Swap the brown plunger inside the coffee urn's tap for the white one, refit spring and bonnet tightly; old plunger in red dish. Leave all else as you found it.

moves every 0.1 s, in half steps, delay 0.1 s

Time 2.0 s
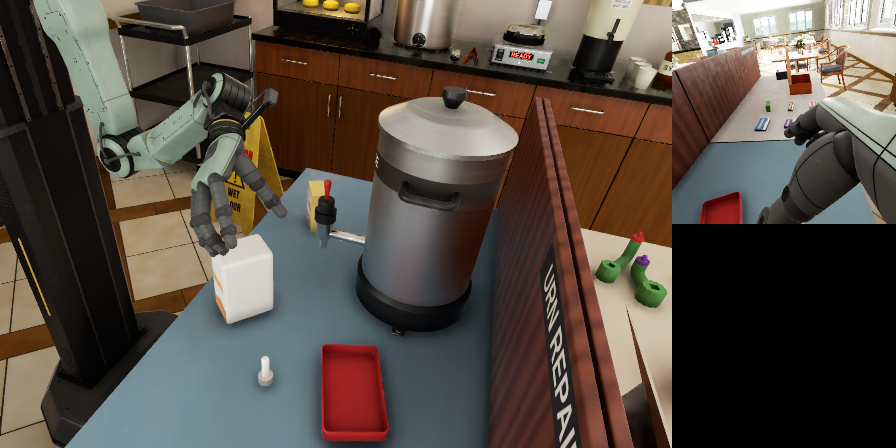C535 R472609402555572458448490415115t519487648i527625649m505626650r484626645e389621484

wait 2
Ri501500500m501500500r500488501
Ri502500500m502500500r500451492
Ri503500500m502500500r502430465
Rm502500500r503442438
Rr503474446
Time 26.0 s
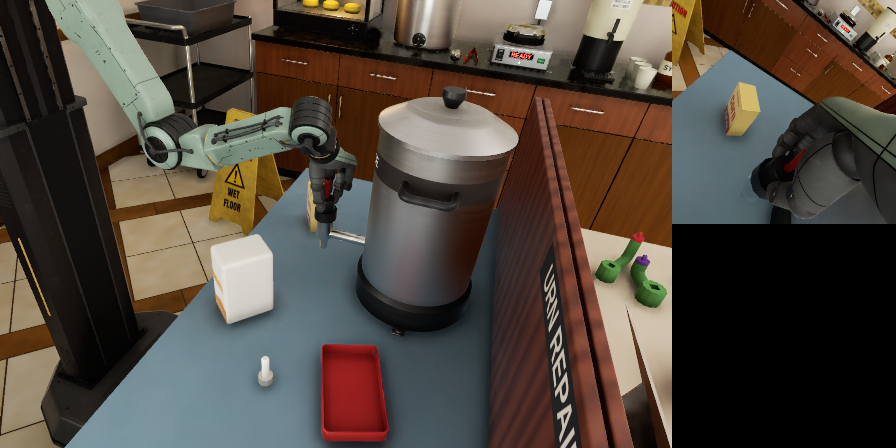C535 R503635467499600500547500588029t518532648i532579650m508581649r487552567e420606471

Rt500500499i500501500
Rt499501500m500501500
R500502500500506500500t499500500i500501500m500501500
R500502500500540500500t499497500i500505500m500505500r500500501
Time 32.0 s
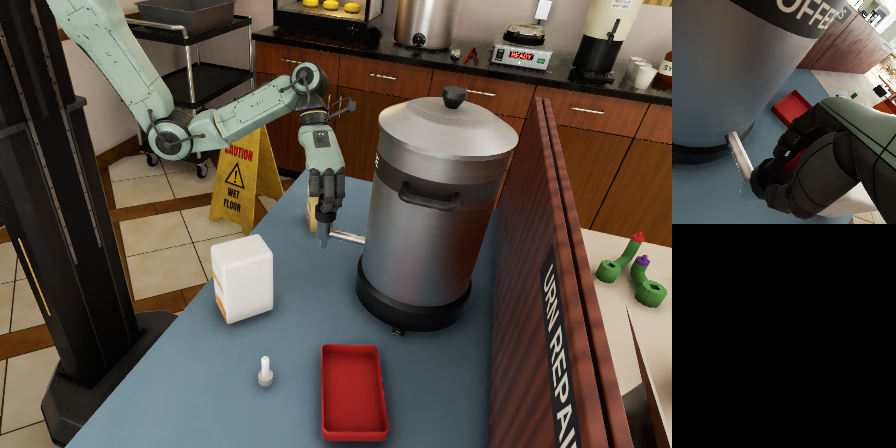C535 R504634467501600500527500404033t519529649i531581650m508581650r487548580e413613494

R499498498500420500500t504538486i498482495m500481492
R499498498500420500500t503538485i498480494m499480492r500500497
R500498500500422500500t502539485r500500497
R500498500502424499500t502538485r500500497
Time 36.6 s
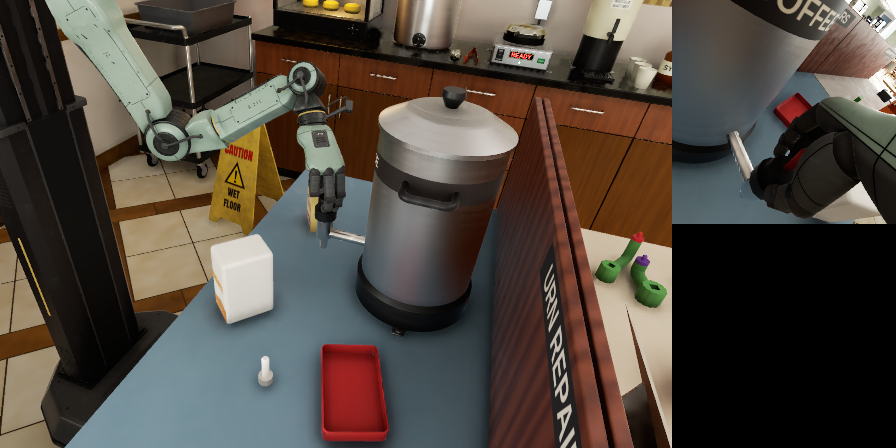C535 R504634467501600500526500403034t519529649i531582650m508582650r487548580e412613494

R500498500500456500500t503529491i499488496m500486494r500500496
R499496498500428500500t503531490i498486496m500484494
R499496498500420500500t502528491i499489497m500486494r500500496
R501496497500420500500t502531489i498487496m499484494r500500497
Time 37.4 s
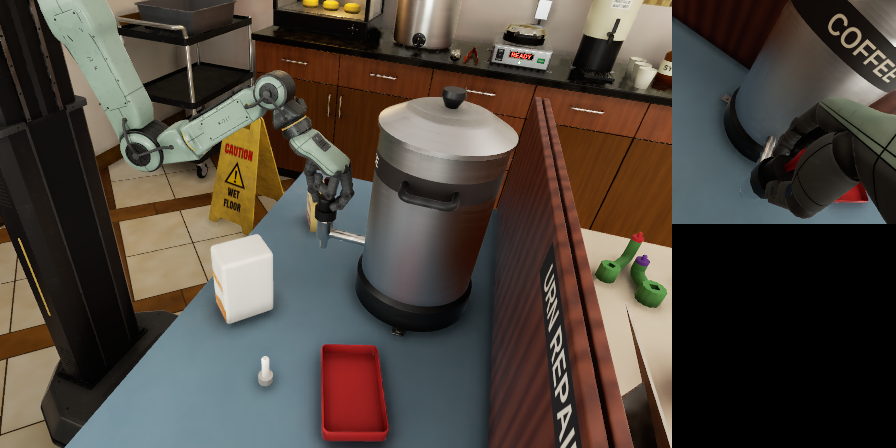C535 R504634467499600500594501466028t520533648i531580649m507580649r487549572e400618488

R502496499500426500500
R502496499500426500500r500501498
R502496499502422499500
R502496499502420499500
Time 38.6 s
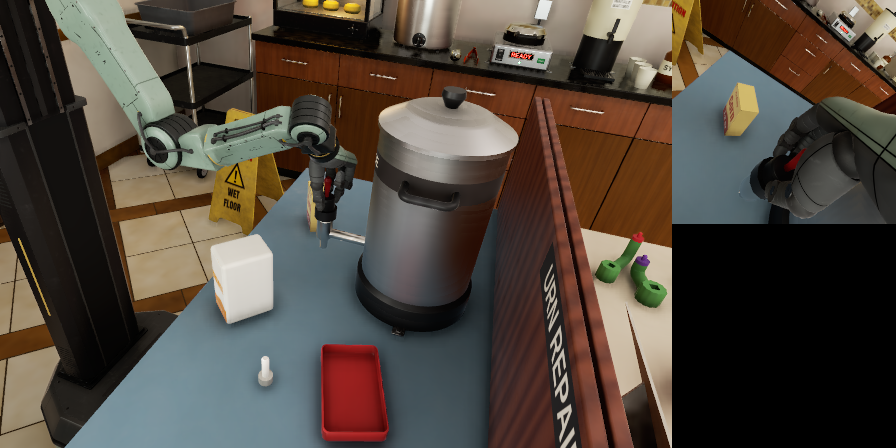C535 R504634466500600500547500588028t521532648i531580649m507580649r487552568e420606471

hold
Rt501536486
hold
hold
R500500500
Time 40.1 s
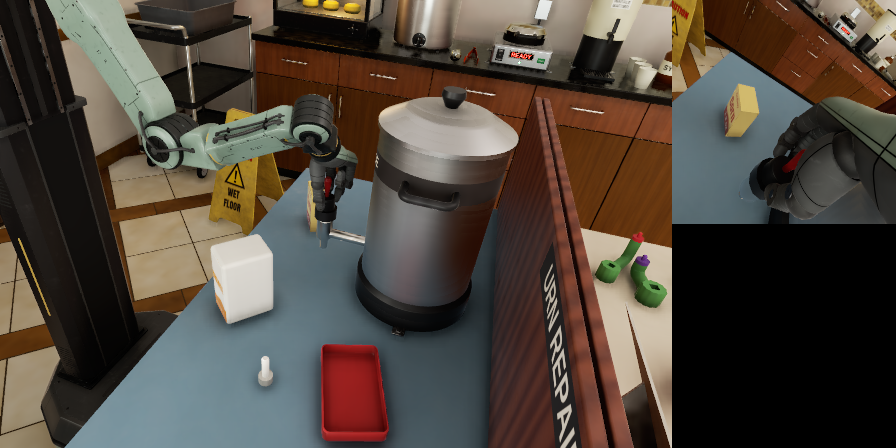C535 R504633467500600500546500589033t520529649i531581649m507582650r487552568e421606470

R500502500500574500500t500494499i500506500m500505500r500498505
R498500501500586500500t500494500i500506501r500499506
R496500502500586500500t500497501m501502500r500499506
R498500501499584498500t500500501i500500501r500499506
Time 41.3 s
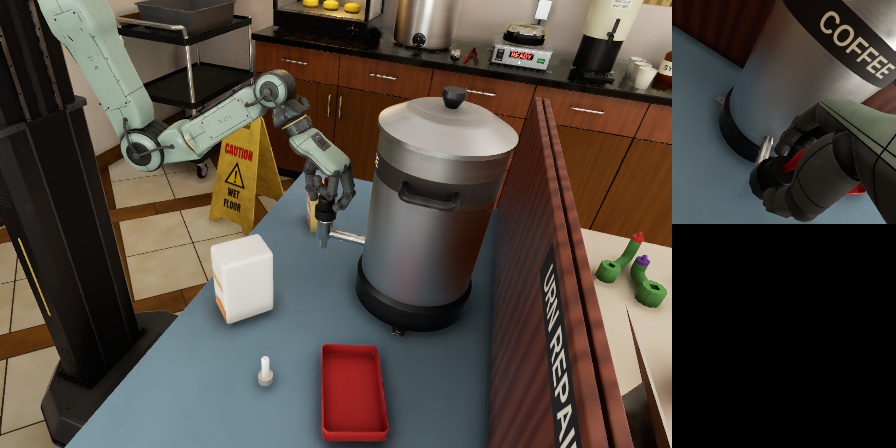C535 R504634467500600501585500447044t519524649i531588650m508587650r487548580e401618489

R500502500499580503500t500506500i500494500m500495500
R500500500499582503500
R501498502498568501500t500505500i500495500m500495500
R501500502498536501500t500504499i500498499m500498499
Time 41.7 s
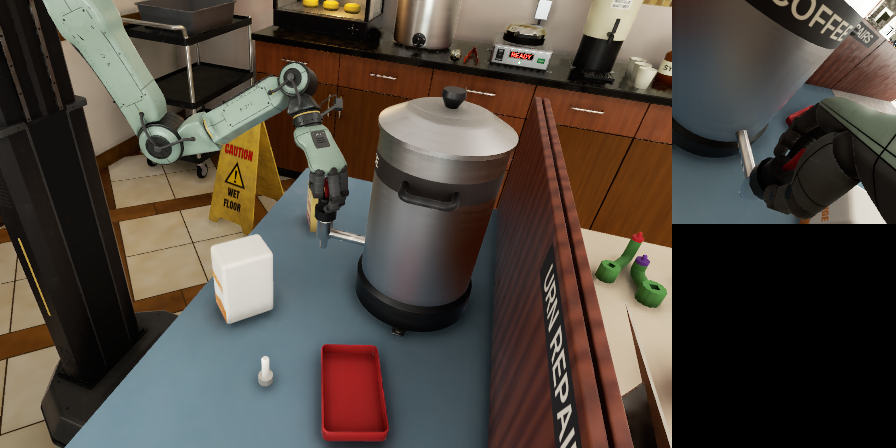C535 R504634467500600501539501408035t519529649i531583650m508583650r487548580e411614493

R500500500499494503500t502518495i499492497m500493497r500500498
R499500498501452502500t504532489i498485495m499486494r500500496
R499498498500426500500t505539485i498481494m499482493
R499496498499418498500r500500496
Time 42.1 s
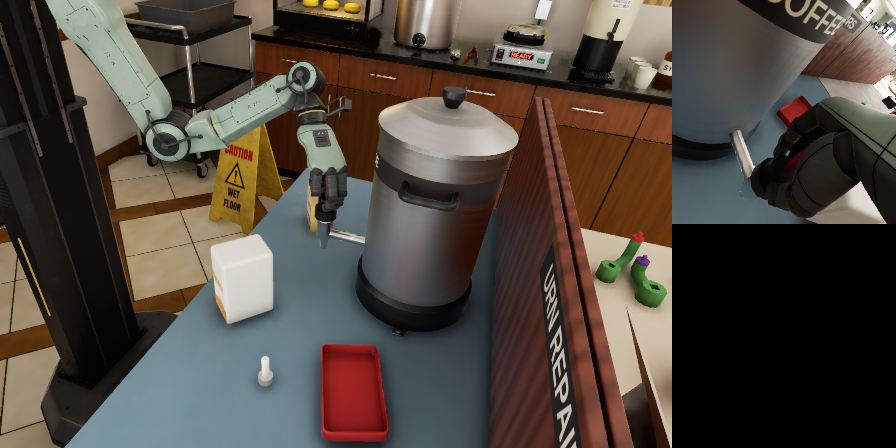C535 R504634467499600501540501408029t520532648i530580649m508581649r487548578e411614494

R501496497499420498500i498480494m500482493r500500497
R501496497502422499500r500500497
R501496497502424499500t503538485r500501497
R502496499501424497500r500501497
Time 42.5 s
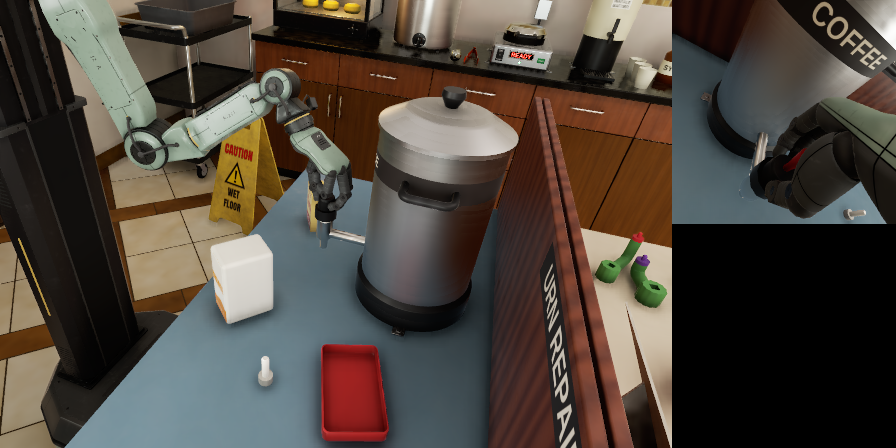C535 R504634467499600500585501448028t521533648i532579649m508580649r487548573e402618489

R502496499499424498500
R502496499500424500500m499483493r500501497
R502498499502426499500
R502500499502424499500
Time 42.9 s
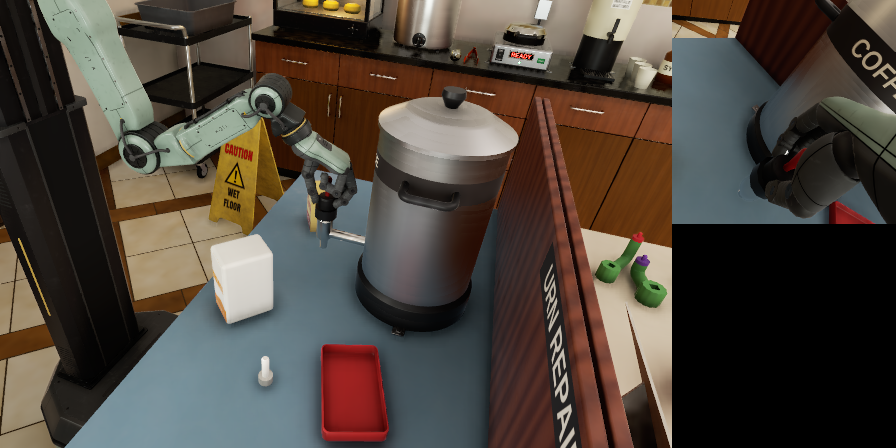C535 R504633467499600499600501503028t520533648i532579649m509580649r487550570e402617484

R500498500502418499500t503538485r500502499
R500498500501416502500
R502498499501412502500
R502498499503412501500
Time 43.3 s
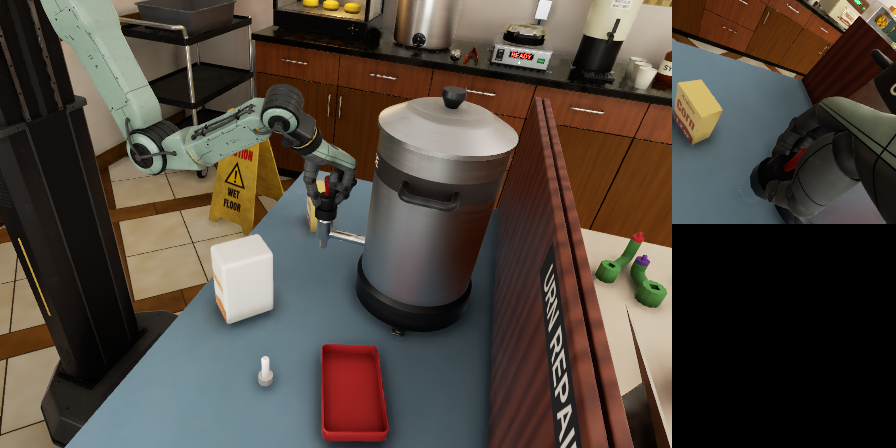C535 R504633467500600499581501559028t520533648i532579649m508580649r487552568e411612476

R500496500502440499500
R500498500502476499500
hold
R498498501
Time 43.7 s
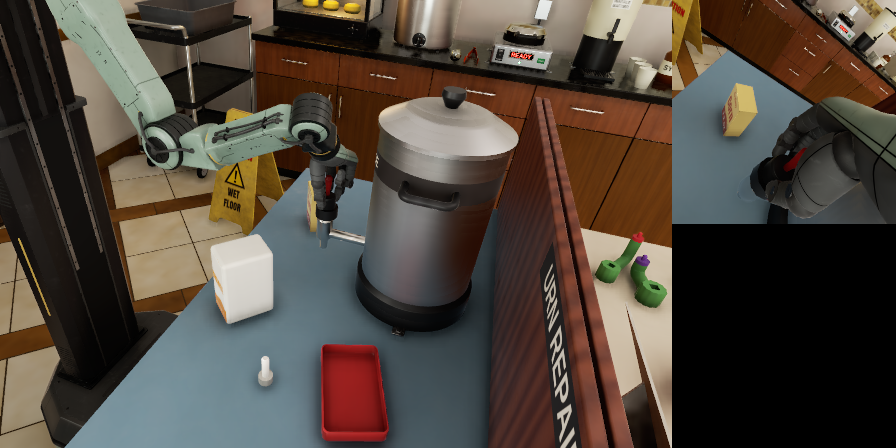C535 R504633467500600500547500588028t520533648i532579649m508580649r487552568e421606471

hold
hold
R500486500500516500500
R498472501500532500500
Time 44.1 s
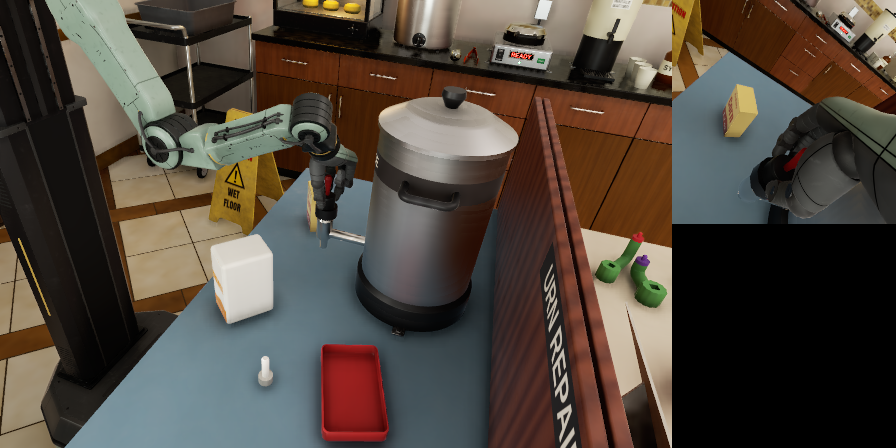C535 R504633467500600500547500588028t520533648i532579649m508580649r487552568e421606470

R497468499500536500500
R497468499500536500500
R498468501500536500500
R502470504502536499500
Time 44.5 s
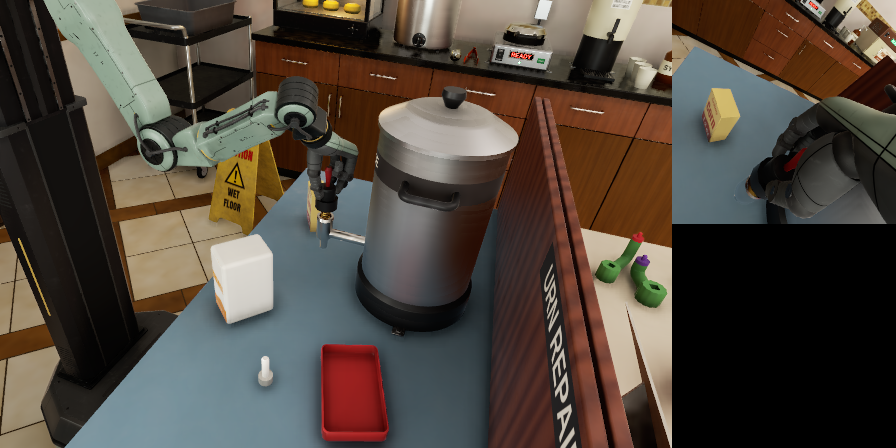C535 R503626467500600500568500573028t520533648i532579649m508580649r487552568e417608472

R505474511502534499500
R510480520500528500500
R520492539500510500500
R532506558500494500500
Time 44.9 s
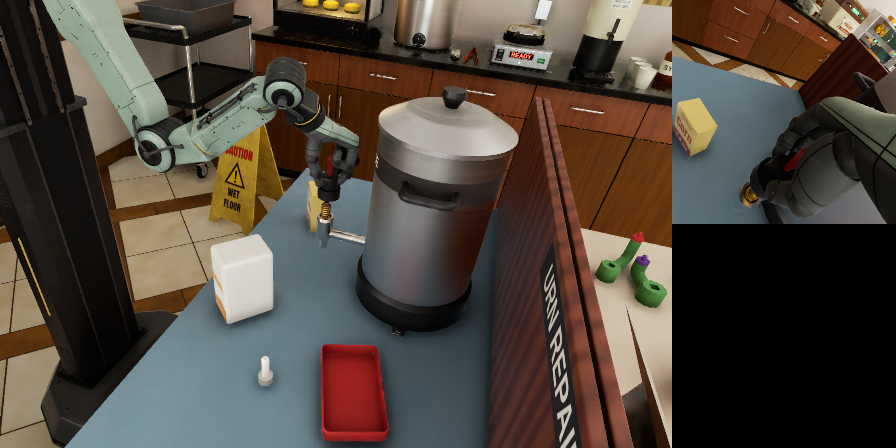C535 R505621469501600501585499553028t520533648i532579649m508580649r487552568e415610475

R542518575500486500500
R547526584500482500500
R545540580500480500500
R539556572500482500500
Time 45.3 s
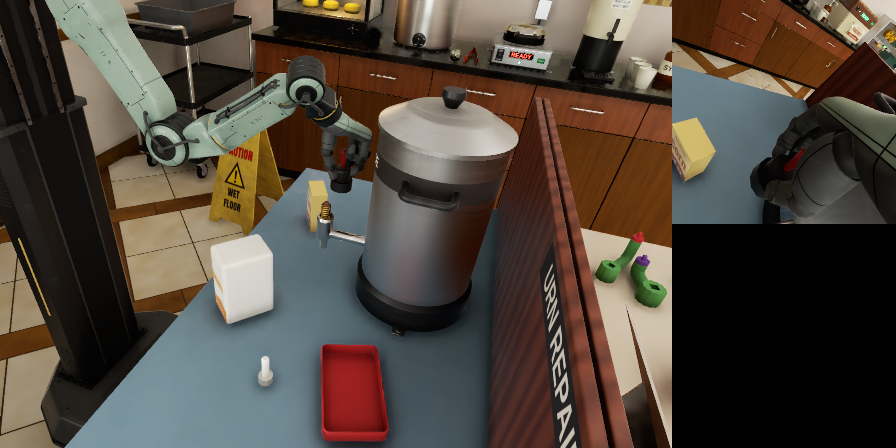C535 R513624484500600501580500560028t520533648i532579649m508580649r487552568e420609481

R531574556501490497500
R520590539
R508600521
R503602505
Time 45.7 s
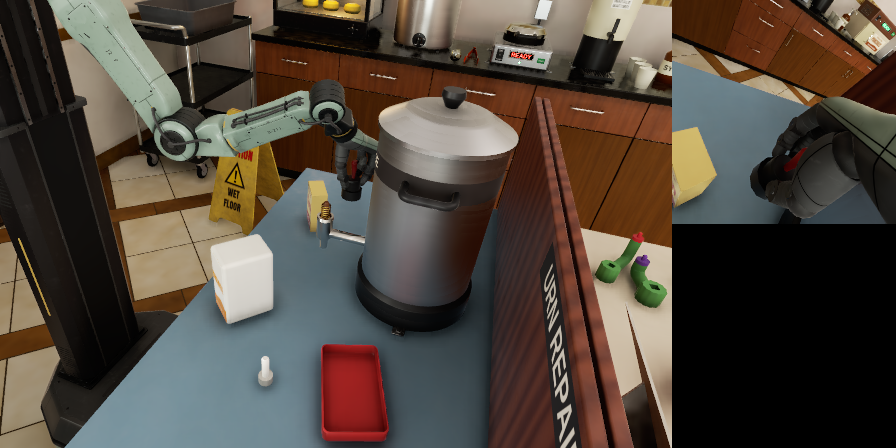C535 R521640497499600501575500567028t520533648i532579649m508580649r487552568e421609486

R500600500
R499590498
R499568498
R499544498
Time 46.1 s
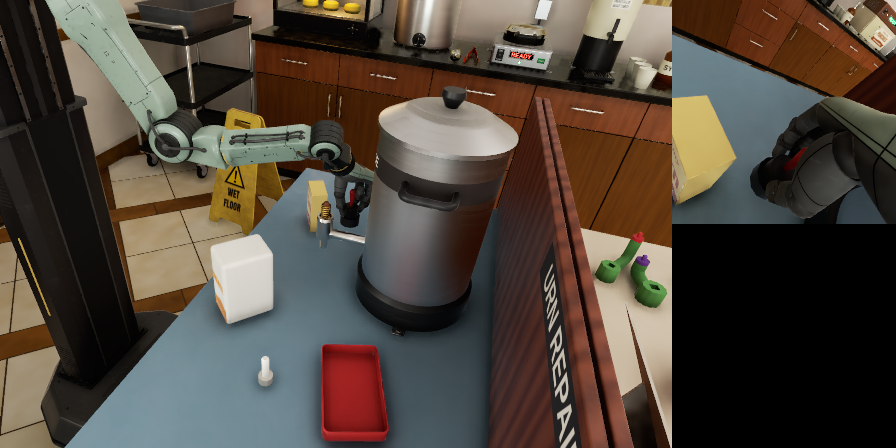C535 R521661498500600501575500567028t520533648i532579649m508580649r487552568e418611487

R499520498
R497506499
hold
hold
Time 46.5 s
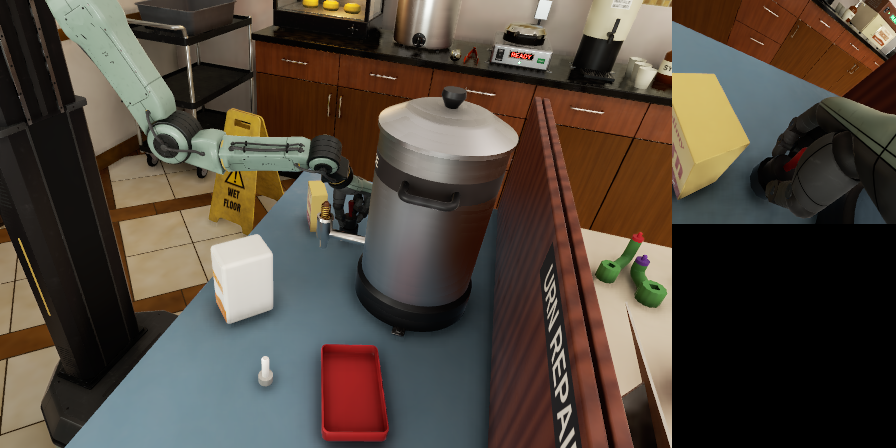C535 R521667498500600501575499567028t520533648i532579649m508580649r487552568e417611487

R500500500
R500504500
R500510500
R500510500
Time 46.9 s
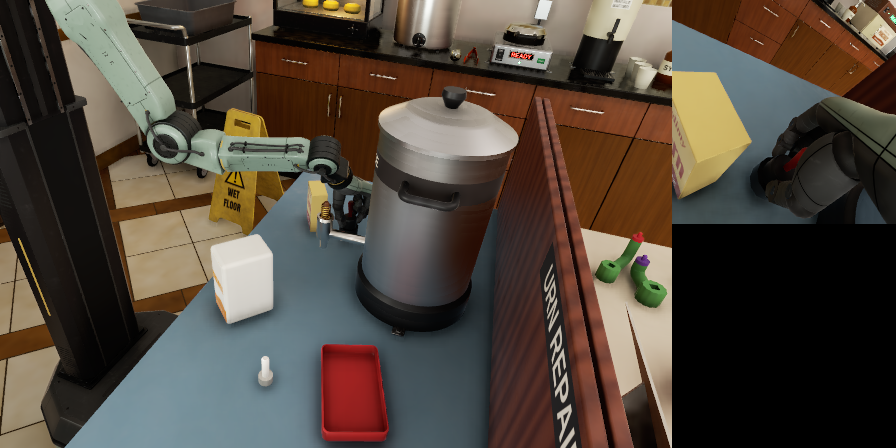C535 R521668498500600501575499567028t520533648i532579649m508580649r487552568e417611487

R500510500
R500510500
R500510500
R500510500
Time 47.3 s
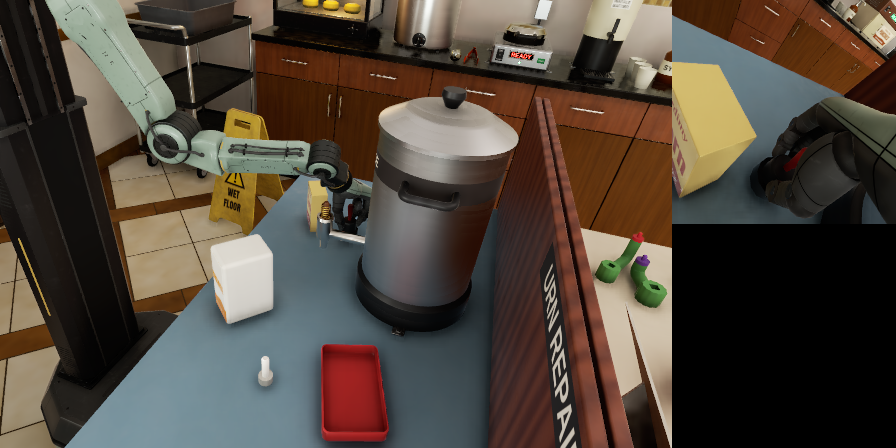C535 R521670498500600501575499567028t520533648i532579649m508580649r487552568e417611487

R500512500
R500512500
R499514498
R500500500
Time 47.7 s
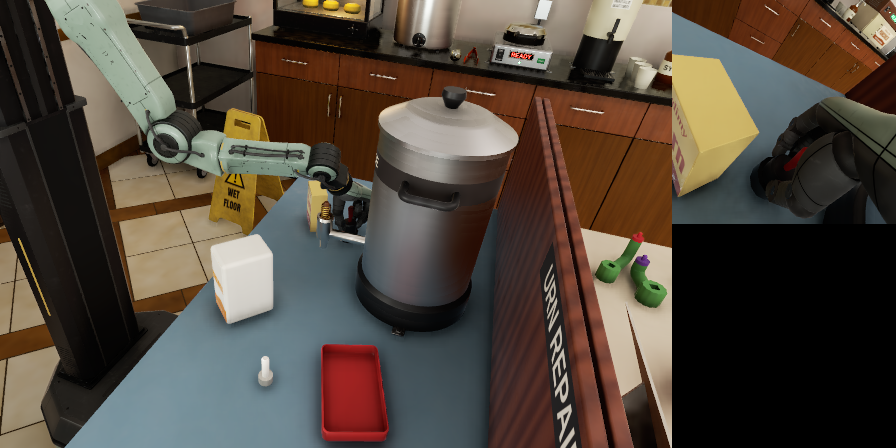C535 R521672498501600501575499567027t520533648i532579649m508580649r487552568e417611487

hold
hold
hold
R497500499
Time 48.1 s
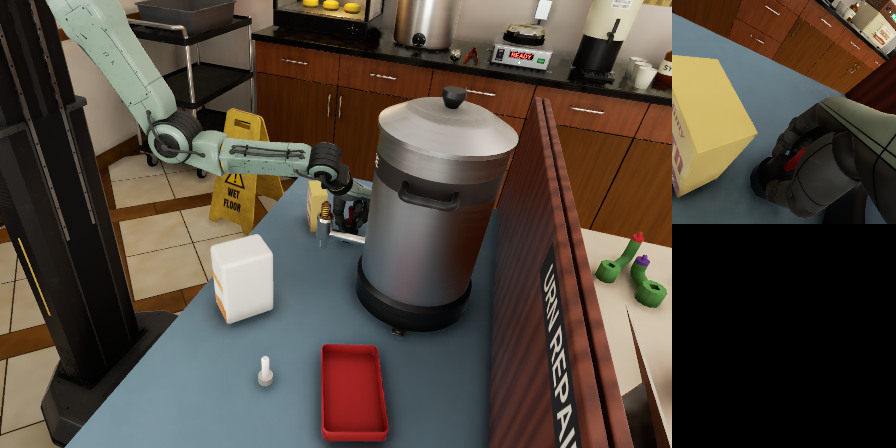C535 R522672498500600501575499567027t520533648i532579649m508580649r487552568e417611487

hold
Rt501527491i497486496m500488496
Rt500508498i499496499m500496499
Rt500499500i500501500m500501500
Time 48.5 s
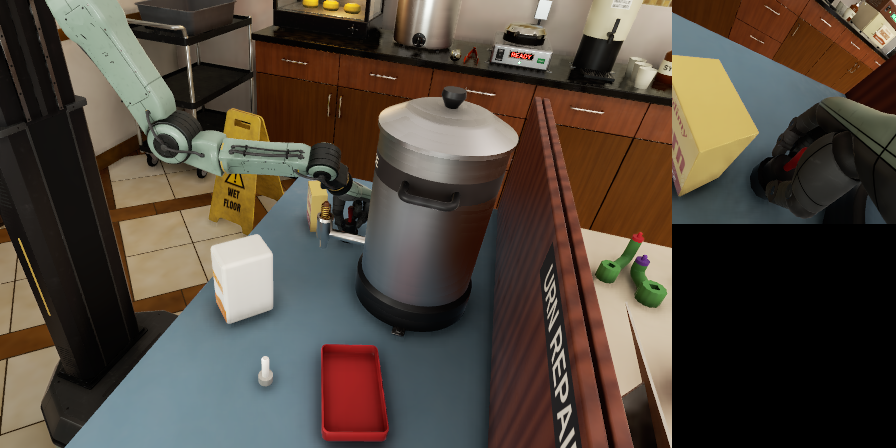C535 R521672498500600501575499567028t520533648i532579649m508581649r487552568e417611487

hold
Ri500501500
Rt500500499i500501500m500501500
Rt500498500i500503500m500503500
Rt500492500i499508500m500508500r500498504
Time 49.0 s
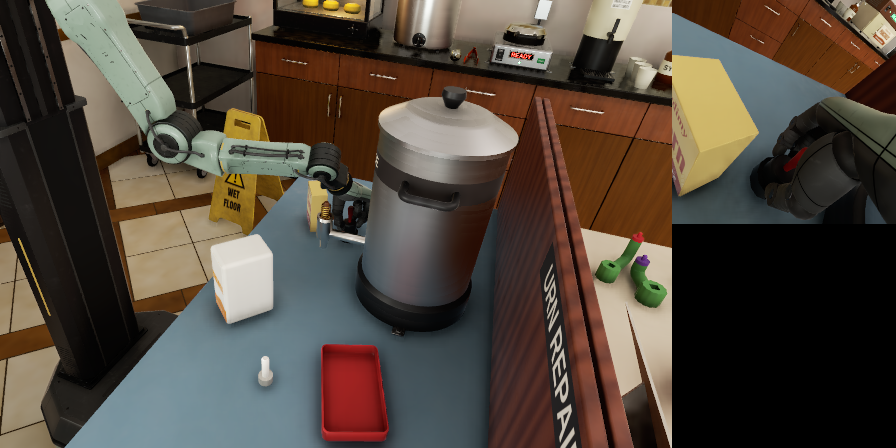C535 R521672498500600501575499567033t520530648i532582650m508583649r487552568e417611487

R498500501t500489500i499511500m500511500r500497507
Rt500490500i499509500m500509500r500497508
Rt500495500i499504500r500499506
Rm500500501r500500505
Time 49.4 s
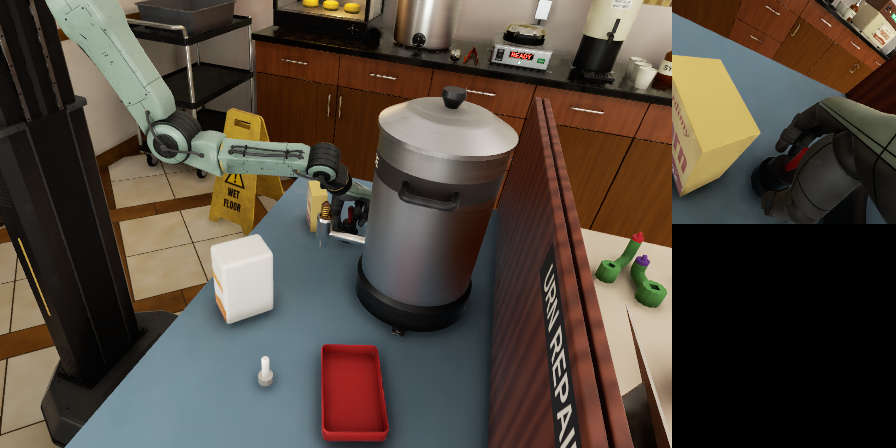C535 R521672498500600501575499567055t520519648i531593650m508594649r487549576e417611487

R502496499t500499500i500501500m500501500r500500503
R500478500t500495500i500505500m500504500
R500458500t500493501i500508501m500507500
R499440498i500506500
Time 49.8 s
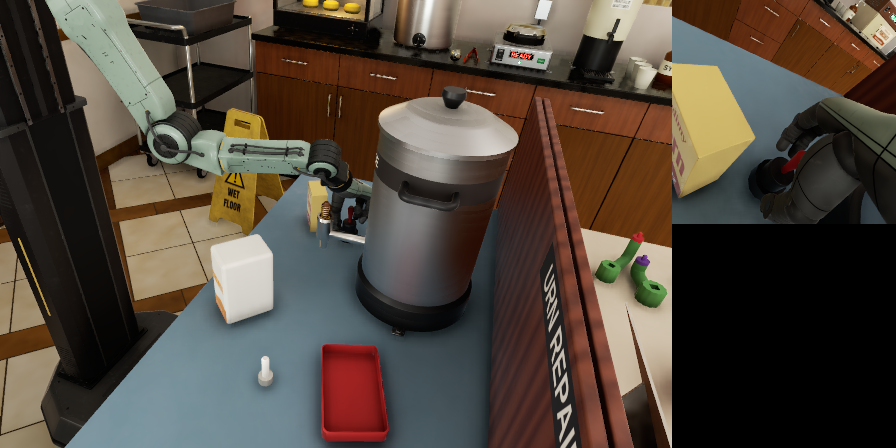C535 R521668498500600501575499566061t520516648i531596650m508597650r487549579e417611487

R500430500i500503500
R500432500t500499500
R500444500
R500470500
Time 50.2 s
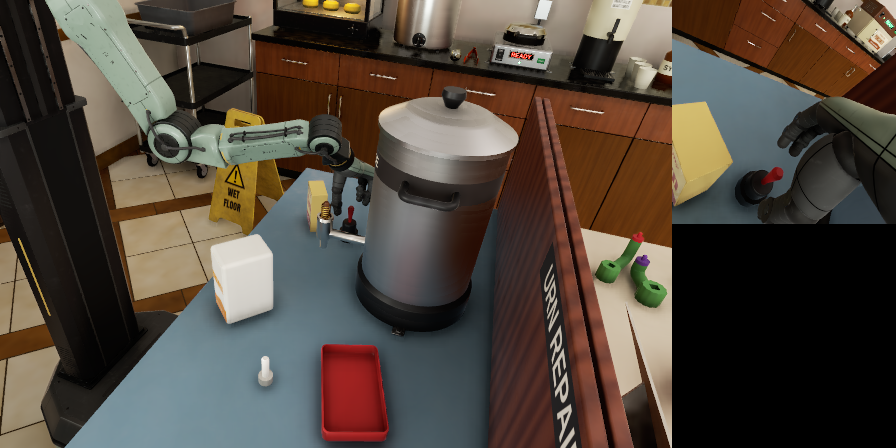C535 R521654498501600501575499566070t520511649i531601650m508601650r487549579e417611487

hold
hold
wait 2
Rt500497500i498504501m499493498
Rt500489501i495513501m498474486
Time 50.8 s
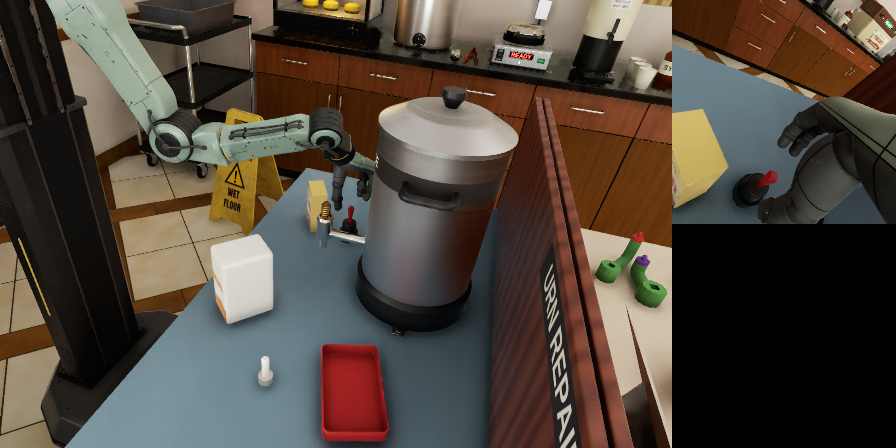C535 R521652498500600501575499567070t520511649i531601650m508601650r487549579e418610486

Rt500481500i493519500m499460465
Rt500480499i493518498m501463450
Rt500487498i493510497m502480461
Ri496504498m501493481
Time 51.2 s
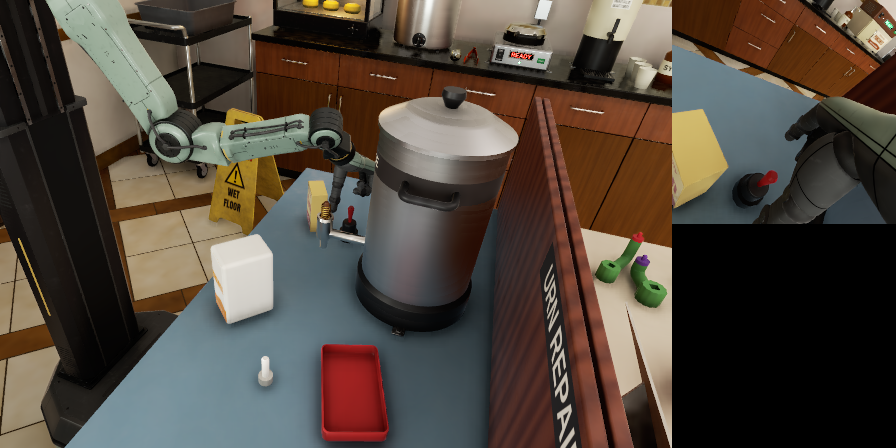C535 R521652498500600501575499567080t519490648i523623649m508556605r487549579e418610486

Ri498502499m500498492
Rm500500494
R500494500497498499500t500502500i500498500m500500496
R498472501491496491500t500505501i500494501
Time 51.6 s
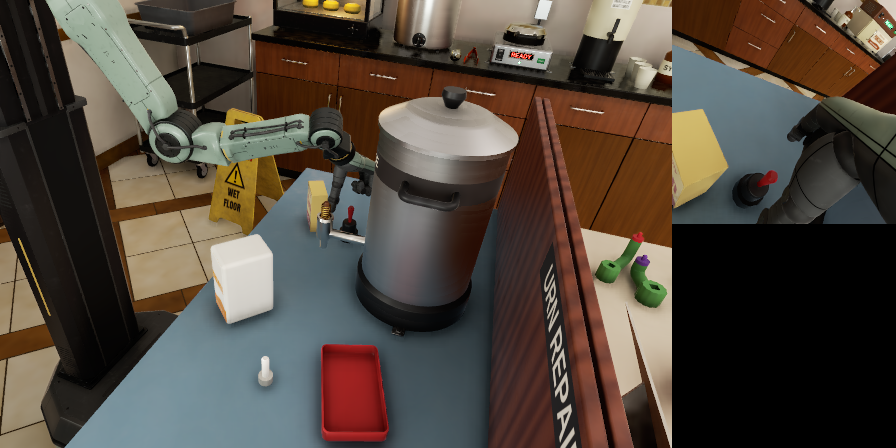C535 R521652498500600501575499567081t520487648i520622649m508553590r487549579e418610486

R496452500484494481500t500508501i500492500
R489442496478492475500t500509501i500494499
R485438488478492473500t500510500
R478444473476490474500t500511500i500495499
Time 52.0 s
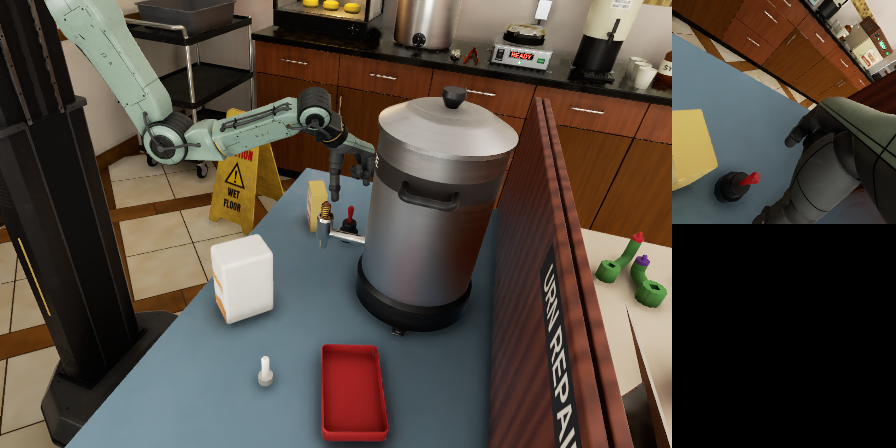C535 R520641497516598488571497571065t520497649i520610650m508552590r487549579e414613488

R473454464476490474500t500511500i500492500
R469466455476492474500t500511500i500490500
R467474447476492474500t500511500i500490500
R464478446477490476500t500510500i500490500
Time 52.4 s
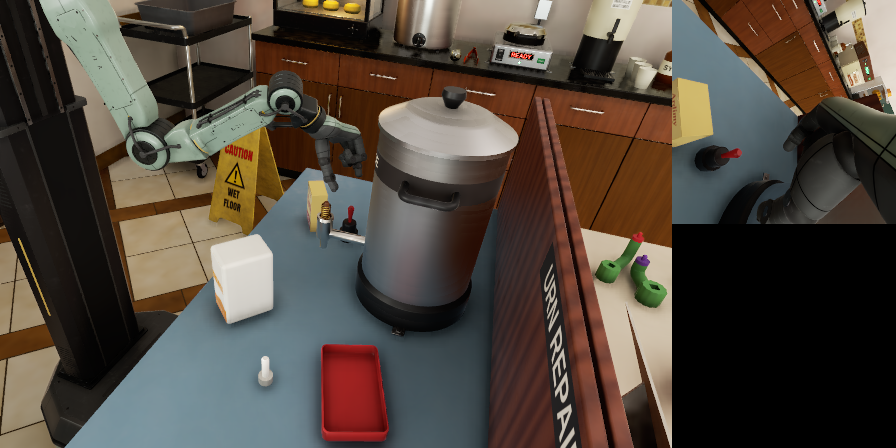C535 R515631488536589472565497576046t520511649i520601650m508552590r487549579e403617489

R463484445477490476500t500510500i500489500
R463492440481494480500t500509500i500495500
R465502439489496488500t500502500i500495500
R471510447495498494500t500503500
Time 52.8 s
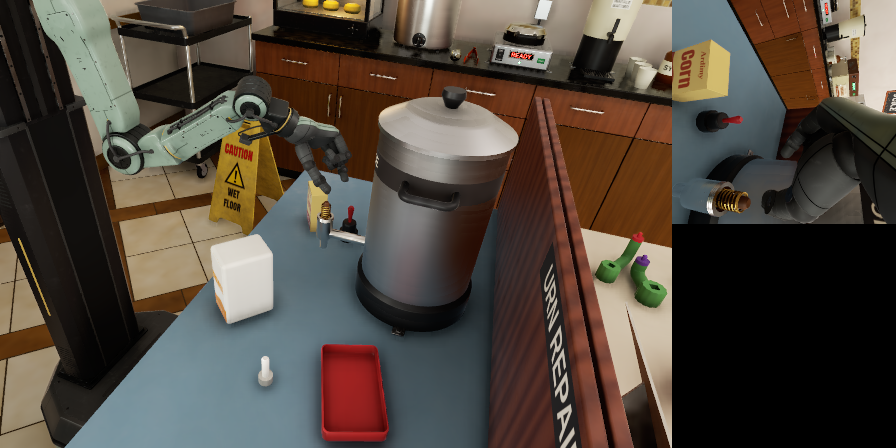C535 R507627475552577463560498580029t520523649i520590650m508552590r487549579e390621489

R479516459t500502499i500495499
R489510479t501517497i502483497m500500497r500500498
Rt500501500i499499500m500501500r500500501
Rt500508499i500493499m500500499r500500499
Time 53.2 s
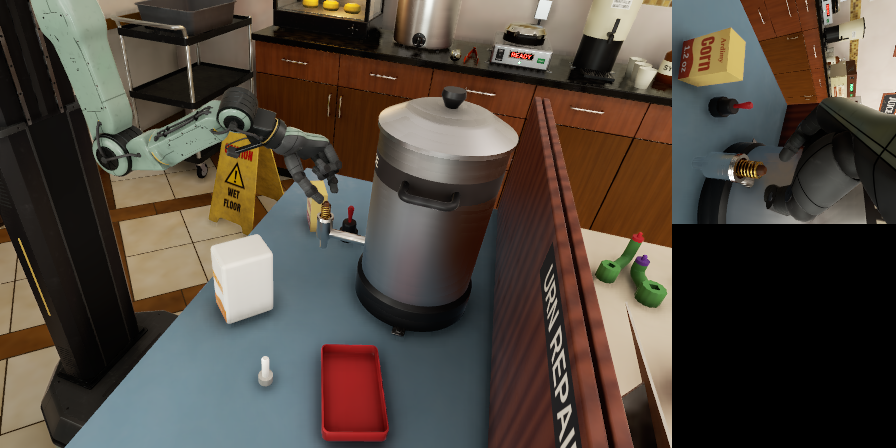C535 R503629467554575462559498581015t520532647i521579649m508552588r487549578e385622488

Rt499493501i498508501m500500502r500500501
R500506500
R498524501m500500501
R498542501
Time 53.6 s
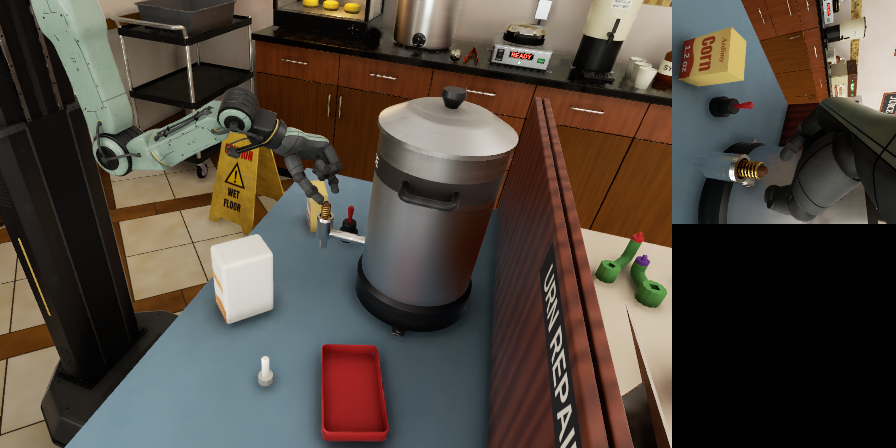C535 R503630468554575462559499580023t519527648i520585650m508552590r487549579e385622488

R498544501
R498536501
R498520501
hold
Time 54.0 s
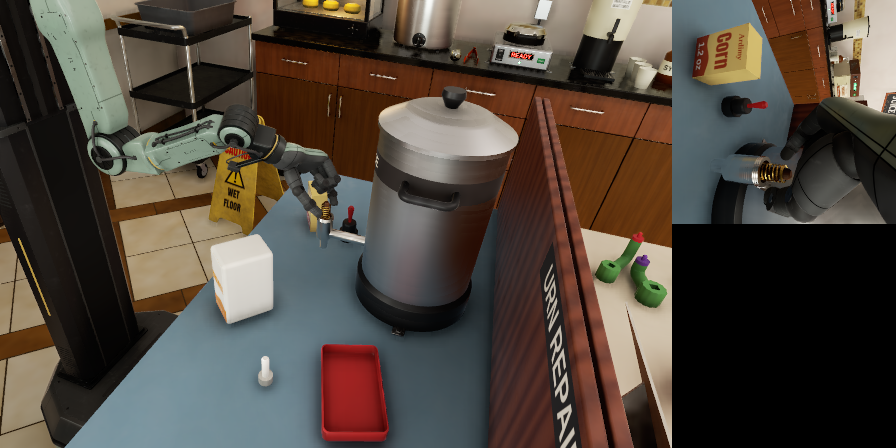C535 R503639468553575462559499580025t519525648i519586650m508552590r487549579e381622490

hold
Rt500502500i500499500
Rt500505500i500496500
hold
Rt500504500i500496500
Rt500503500i500496500
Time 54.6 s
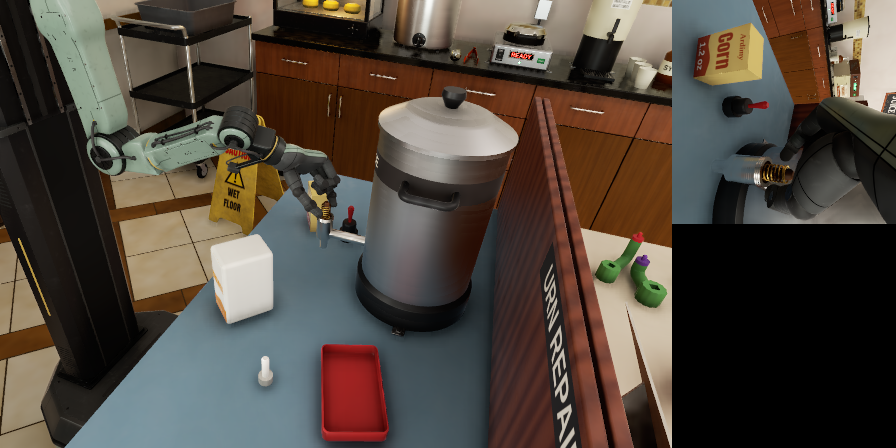C535 R503639468553575462559499580019t519529648i520584650m508552590r487549579e381622490

Rt500503500i500496500
Rt500503500i500496500
Rt500503500i500496500
Rt500503500i500495500
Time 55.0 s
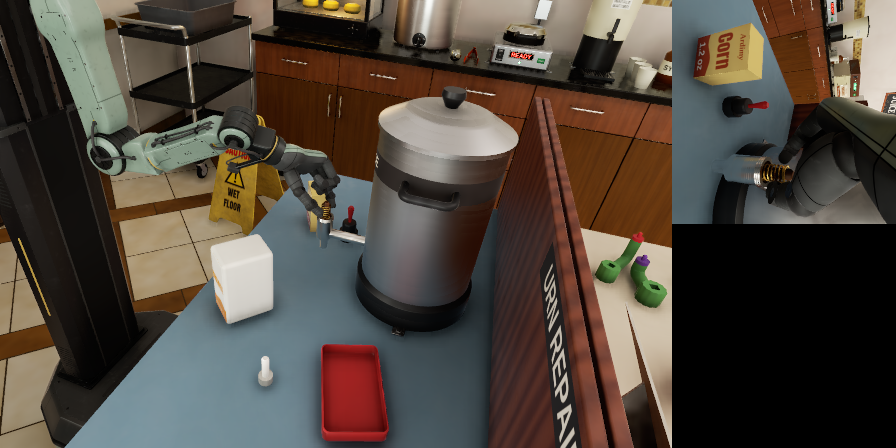C535 R503639468553575462559499580014t519533648i520579650m508552590r487549579e381622490

Rt500503500i501495500
Rt500503500i501495500
Rt500499500i500499500
Rt500504499i500495499m500500499r500500499
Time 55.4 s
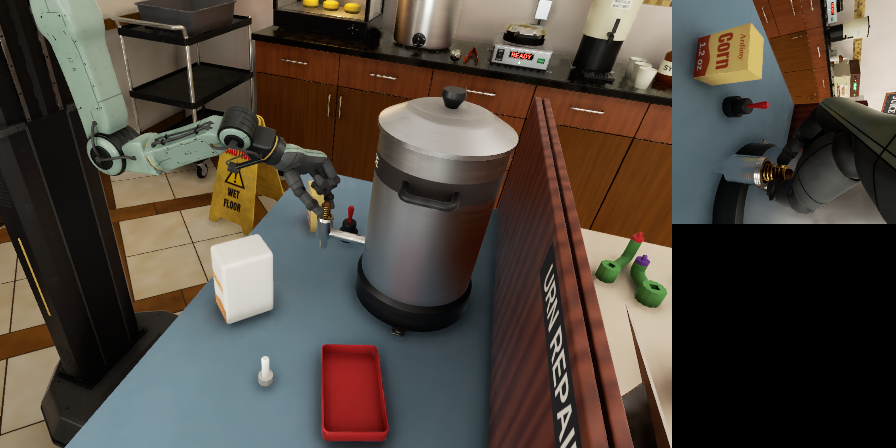C535 R503639468553575462559499580009t519535649i521575650m508552590r487549579e381622490

Rt501510497i501490497m500500496r500500496
Rt501514496i502487495
Ri502488496m500500496r500500496
Rt501514497i502487496m500500496r500500497
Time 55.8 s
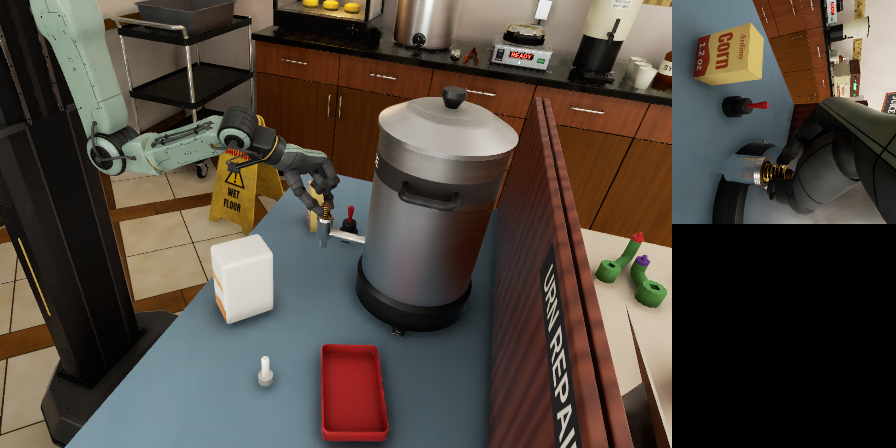C535 R503639468553575462559499580007t520536648i521573650m508552586r487549576e381622490

Rm500500496r500500497
Rm500500496r500501497
R500494500m500500496r500501497
R500478500
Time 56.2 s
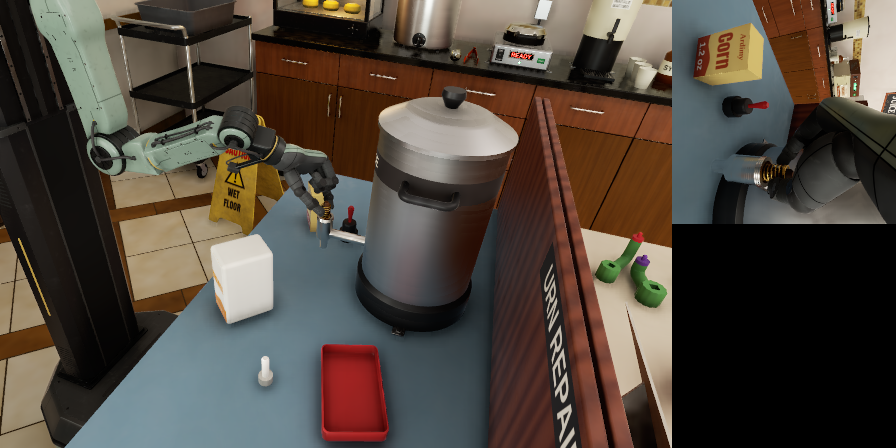C535 R503639468553575462559499580007t519537648i521573650m508553582r487549572e381622490

R502458499t502513496m500500497r500501497
R502446499
R500444500m500501497r500501498
R496448502
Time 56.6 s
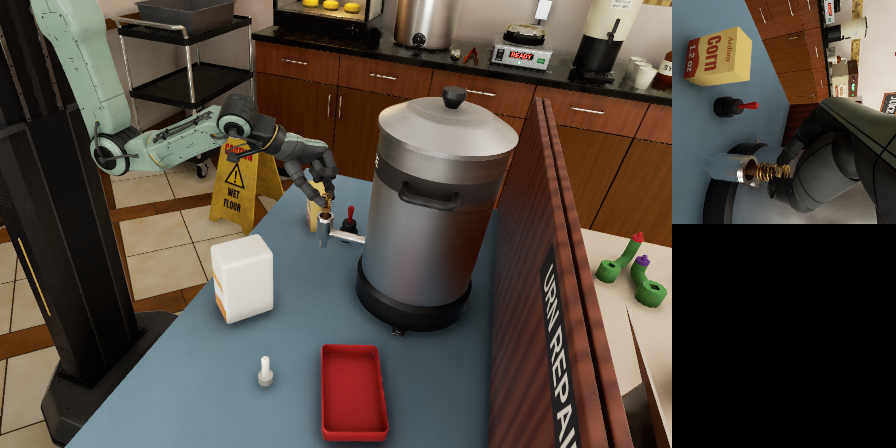C535 R503633468554575462559499580007t519537648i521573650m508553578r487550569e384622489

R491456505
R474478511500494500500
R456506515500488500500
R441532521501484502500
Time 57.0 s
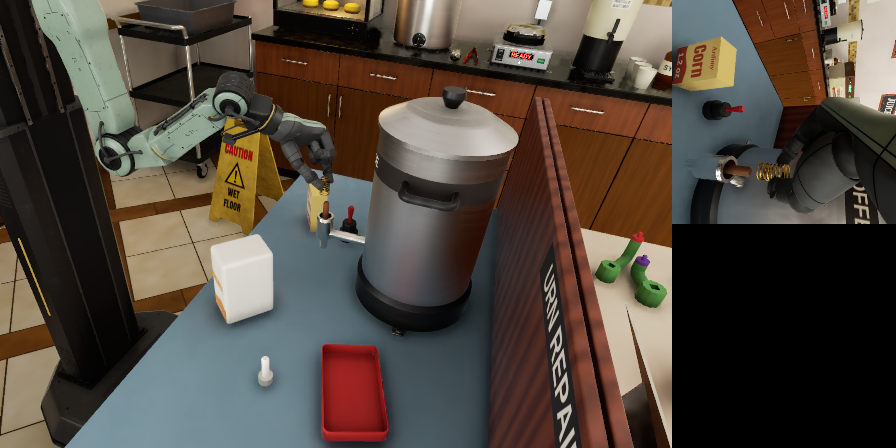C535 R500623469554575463558499582007t520537648i521573650m508554576r487551568e386622488

R437552523501482502500
R451574518501478502500
R467588510501478502500
R476594505501478502500
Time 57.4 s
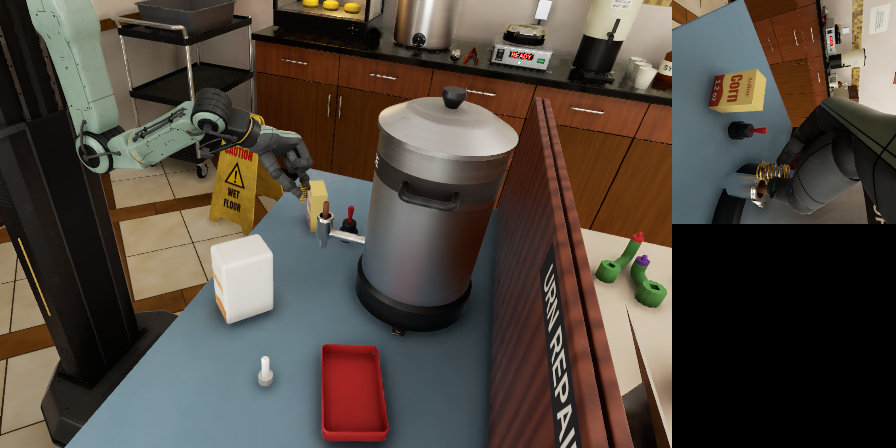C535 R488633474558576471546499589007t520537648i521573650m508554576r487551568e373623492

R480596505501478502500
R480594505499480503500
R480588505499482503500
R486574503501488502500
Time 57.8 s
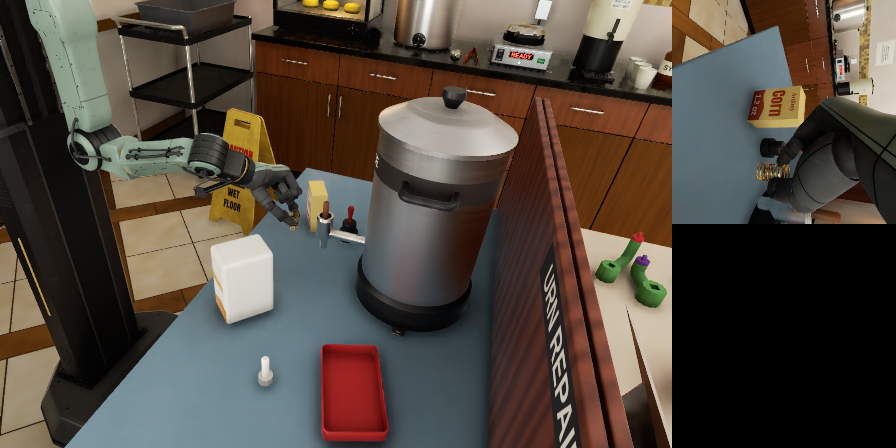C535 R483655476562577481530499595007t520537648i521573650m508554576r487551568e367623495

R492562502501494502500
R496548502
R498534501
R498516501
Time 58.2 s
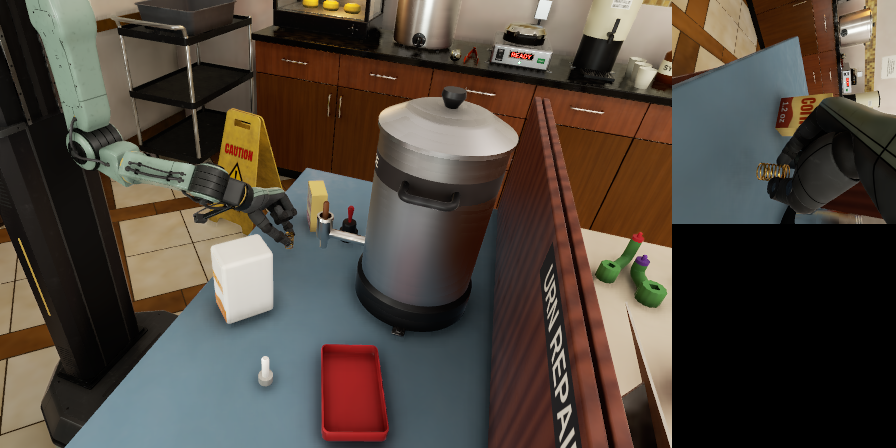C535 R481669477562577485525499597007t520537648i521573650m508554576r487551568e367623495

hold
hold
R500508500
R500516500502500499500
